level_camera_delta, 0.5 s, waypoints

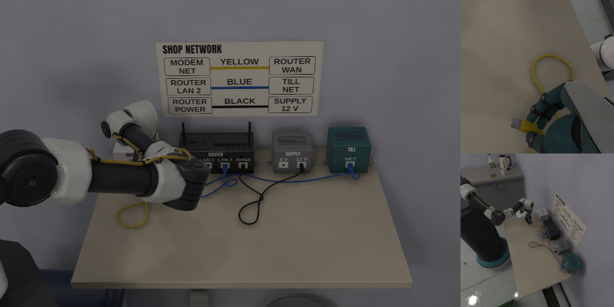R -200 936 1139, 53 82 24, -71 57 -40, 8, tips 14 36 124, 24 59 125, 6 58 124, -10 42 56, -22 42 51. Base. Camera 994, -1 59 81, 100 2 0

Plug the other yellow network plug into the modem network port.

R471496512523571505492t502517494i498492497m500494497r500500500l501500501 B500500500
